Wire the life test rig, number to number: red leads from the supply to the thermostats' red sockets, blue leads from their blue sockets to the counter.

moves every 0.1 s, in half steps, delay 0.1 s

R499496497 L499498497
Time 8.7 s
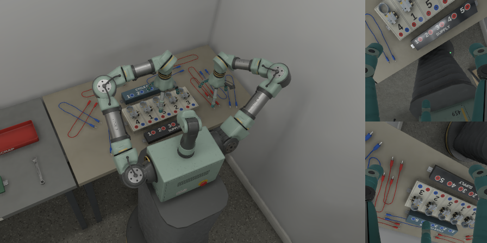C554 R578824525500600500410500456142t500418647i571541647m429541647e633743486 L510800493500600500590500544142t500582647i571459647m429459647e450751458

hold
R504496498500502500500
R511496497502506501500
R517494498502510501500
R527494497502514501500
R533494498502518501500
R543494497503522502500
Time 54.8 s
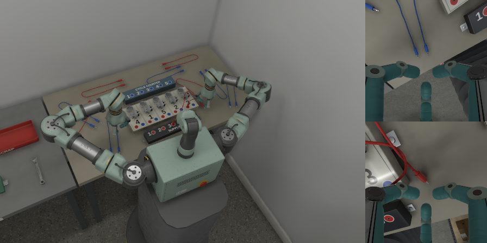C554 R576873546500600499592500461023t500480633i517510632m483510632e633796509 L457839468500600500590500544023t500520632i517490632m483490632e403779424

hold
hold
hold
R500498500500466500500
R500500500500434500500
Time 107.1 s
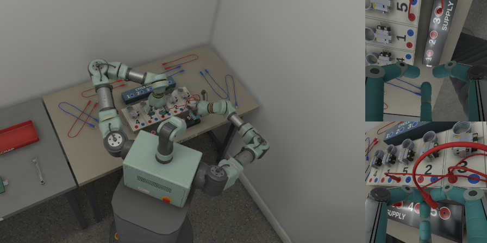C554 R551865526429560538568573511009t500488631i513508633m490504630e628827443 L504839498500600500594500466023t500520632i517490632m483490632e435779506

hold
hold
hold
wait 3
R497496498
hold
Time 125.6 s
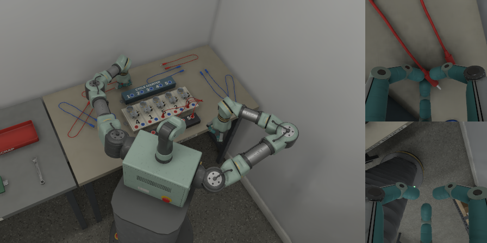C554 R584839469500600500589500454023t500480632i517510632m483510632e642774429 L449881578491598516452481586009t500515632i509494631m491492631e427812504

hold
hold
hold
hold
L502466492m500507498
L504432484501502503500
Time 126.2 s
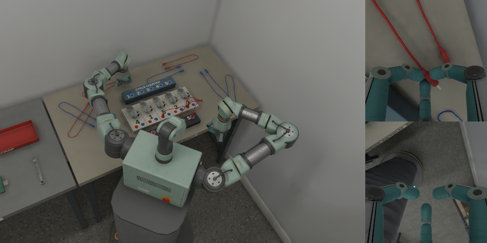C554 R584839469500600500589500454023t500480632i517510632m483510632e642774429 L449877578491598516452481586009t500515632i509494631m491493631e426808504

L510398462500506509500
L518382436499510518500
L528384406496520532500
L533398381493526544500
L541422360490532554500
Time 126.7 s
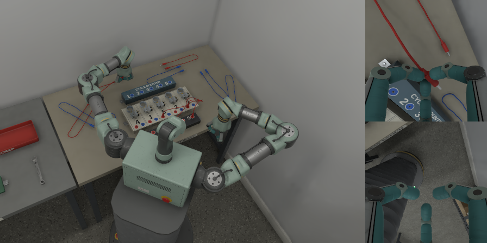C554 R584839469500600500589500454023t500480632i517510632m483510632e642774429 L452858569483597517459478588009t500515632i509494631m490493631e420797502

L545442348486534561500
L547464340482536564500i499505498e563418519
L546482338479536566500e593418527
L545500337476532567500e624428533
L542516337472530565500e647456537
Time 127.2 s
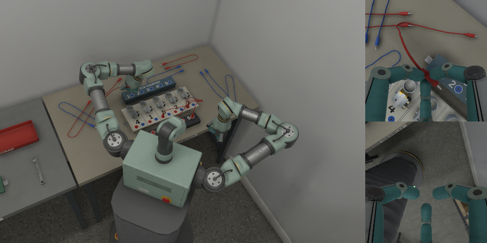C554 R584839469500600500589500454023t500480632i517510632m483510632e642774429 L460847539449585517492476597009t500515632i510494631m490493631e426781503

L542536342473524560500e657492539
L538554349475520552500e662526535
L533576369480514539500
L525588395485508526500
L515588428
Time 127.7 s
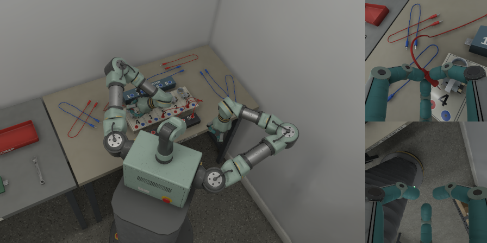C554 R584839468500600500589500454023t500480632i517510632m483510632e642774429 L468854508422561516516495599009t500515632i510494631m490493631e457779511

L508574458
L502548480
hold
hold
hold
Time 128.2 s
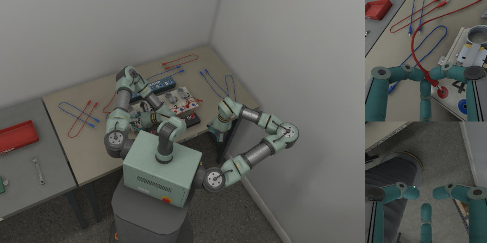C554 R584839468500600500589500454023t500480632i517510632m483510632e642774429 L470868498419557514517500599009t500515632i510494631m490493631e466794513

hold
hold
L498498499
L497498501
L496500500
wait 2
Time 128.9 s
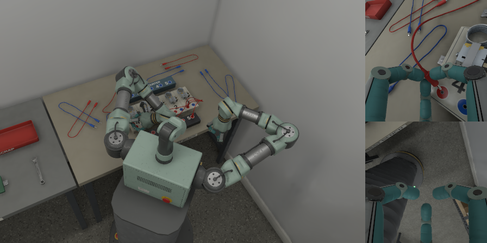C554 R584839468500600500589500454023t500480632i517510632m483510632e642774429 L470868498419557514517500598009t500515632i510494631m490493631e466794513

L498498499
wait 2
L500508496500502500500
L502520492
L504522493
L507516495
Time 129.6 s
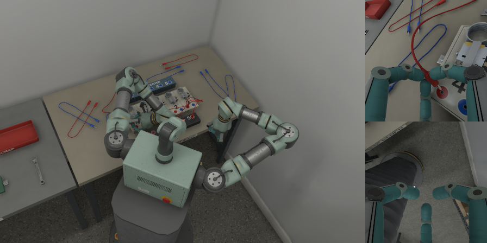C554 R584839468500600500589500454023t500480632i517510632m483510632e642774429 L470870498419557515518500598009t500515632i510494631m490493631e466795513

L511506497
L515500497501500498500
L519496499499500493500
L525494500498500487500
L531496499497500477500
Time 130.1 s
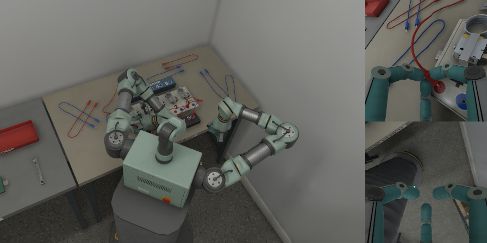C554 R584839468500600500589500454023t500480632i517510632m483510632e642774429 L473872498420558515518500598010t500515632i510494631m490493632e468797513

L529500498493502471500
L522504498494502469500
L510504499493500471500t500493495i494505495m504500497
L502504501494500467500
L497502501492500461500
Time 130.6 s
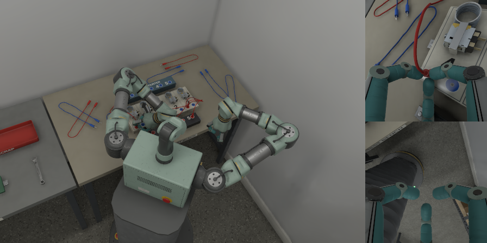C554 R584839468500600500589500454023t500480632i517510632m483510632e642774429 L478872498431571513518500598009t500514632i512494632m491499629e461796513

L494502499492500457500
L492502498492500454500
L492502498490500453500
L493502496490500453500
L495502497491500451500t500496498m500500501
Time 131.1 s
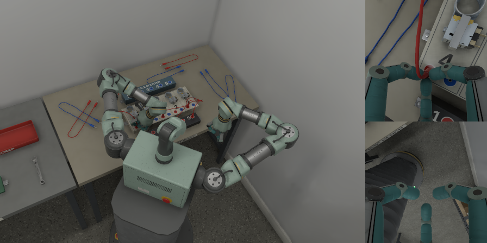C554 R584839468500600500589500454023t500480632i517510632m483510632e642774429 L478873498455589508518500598007t500514631i512494630m493496628e440798510

L497502498491502451500
L496502500490500453500i496506498m501500500
L494502503491500456500
L493502505493500464500
L493502505495500472500t500495497i496505499m502501498
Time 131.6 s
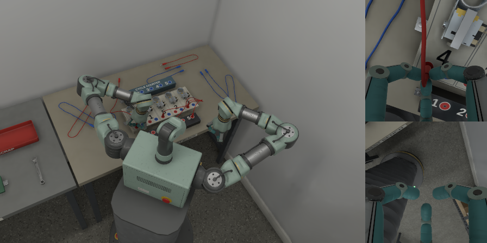C554 R584839468500600500589500454023t500480632i517510632m483510632e642774429 L479873498487599502518500598007t500514631i512494630m493496628e417802500

L495500504
hold
hold
L497502501
L497502501501500498500t500496498i496504498m503502497
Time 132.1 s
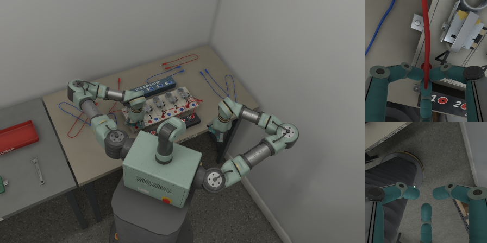C554 R584839468500600500589500454023t500480632i517510632m483510632e642774429 L478873498499600500518500598007t500513631i512494631m492495628e409803495

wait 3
L497500501t500498499i498502499m502502498
L497498501t500501500i500501500m501500500
Lt500502500i501499500m499499500
L499496502i502500500m499499500
L500486500
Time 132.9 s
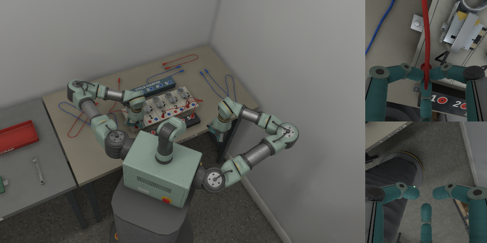C554 R584839468500600500589500454023t500480632i517510632m483510632e642774429 L478873499500600500518500598009t500514631i511493630m492495629e409803494

L498476499t500497501i502499502m496498504
L499478497t500497499i496501499m501501501
Lt500497499m502502500
Lt500497498i494503497m505503497
Lt500500501i500500501m500500501
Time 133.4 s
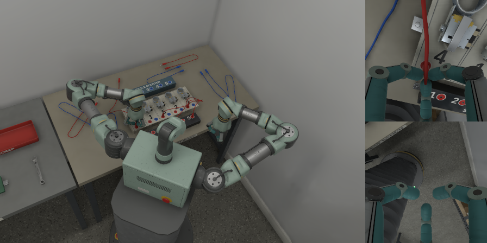C554 R584839469500600500589500454023t500480632i517510632m483510632e642774429 L478870499500600500518500598008t500512631i511494630m490494631e408802494

L501496498t500493496i492505494m508505494
Lt500487491i484510486m516509486
Lt500485489i482511483m518510483
L499498497t500488491i485509487m516509487
L499504497t500491494i488507491m512507491
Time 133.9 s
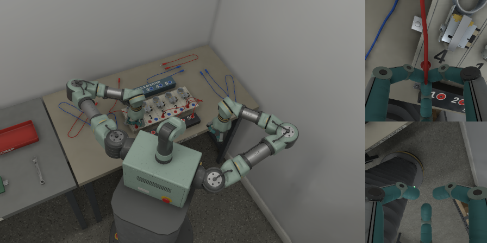C554 R584839469500600500589500454023t500480632i517510632m483510632e642774429 L478870499500600500518500598001t500509630i508495629m493496629e408802494

L499510497t500494497i493504496m508504496
L499516497t500496498i495503497m505503498
L499524497i495503498
L498526499i496502498m504502498
L498526499t500497499i497502499m504502499
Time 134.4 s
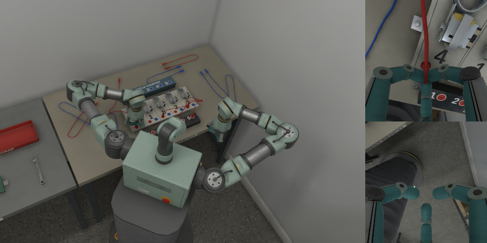C554 R584839468500600500589500454023t500480632i517510632m483510632e642774429 L478871499500600501518499598002t500509631i508495630m493496630e409803494

L498524499
Li495503497m505503497
Lt500495498i492505496m508504496
Lt500494498i491505495m509505495
Lt500493497i489507494m511506494
Li489507493m511507493
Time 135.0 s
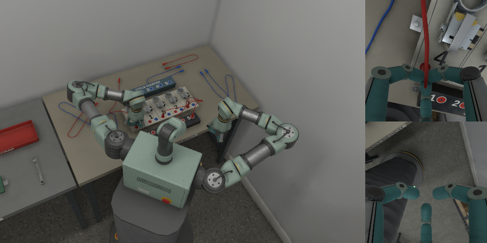C554 R584839468500600500589500454023t500480632i517510632m483510632e642774429 L478872499500600501518499598003t500509630i509494630m492495630e409804494

L497512498t500495497i491506494m509505494
L498502499t500506501i501500499m498499499
L498494499500502500500t500517503i513493502m486492502
L498490499t500522504i517490503m482489503
L499482497t500518504i518490504m482489504
L500470496t500509502i509495502m491495502
L499452497t500493499i496502500m504502500
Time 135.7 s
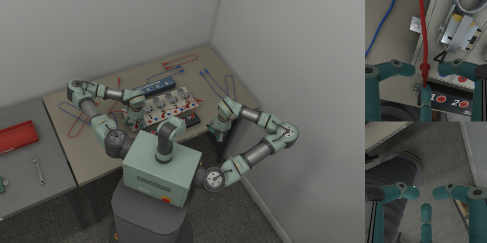C554 R584839469500600500589500454023t500480632i517510632m483510632e642774429 L478871499500600501519499598042t500530634i525485633m475485633e409803494

L500432500i496503500m504503500
L492406509i495503500m505503500
L483382522t500496500i496503500m504503500
L470372540i496502500m504503500
L458382557t500497498i493504496m507504496
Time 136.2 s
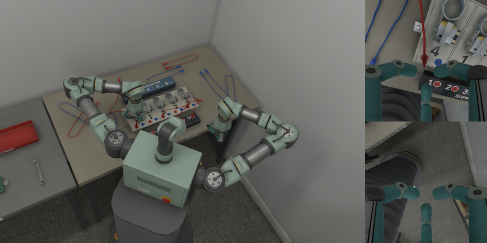C554 R584839469500600500589500454023t500480632i517510632m483510632e642774429 L476854502500600501519499598029t500521633i520489633m480489633e407796493

L454408561t500499500i498501500m502501500
L456440558497500501500t500495497i492505495m508504495
L469466542t500501501i501499502m499499502
L482484524t500501501
L493494508
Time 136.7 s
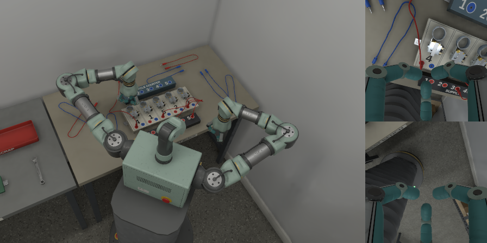C554 R584839469500600500589500454023t500480632i517510632m483510632e642774429 L468839513500600499519500598018t500518631i514492631m486492631e403787489

hold
hold
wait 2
L502498497
hold
hold
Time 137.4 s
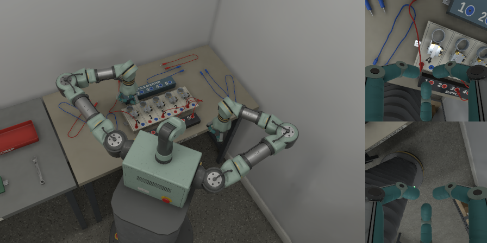C554 R584839469500600500589500454023t500480632i517510632m483510632e642774429 L468839514500600500519500598023t500520633i517490633m483490633e402787488

L502496497
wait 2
B503497500
B512490499
B525479499
B535470498
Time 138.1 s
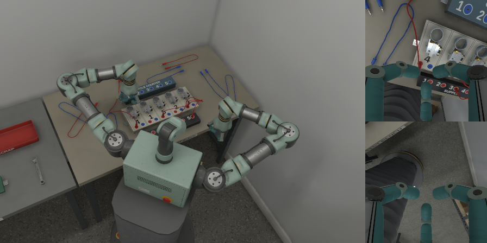C554 R586838470501600501589499454023t500480632i517510632m483510632e644774430 L470838515501600500519500598023t500520633i517490633m483490633e405787490

L518500505 B540466498
B538467498
R498496496 B532473499
B520483499
hold
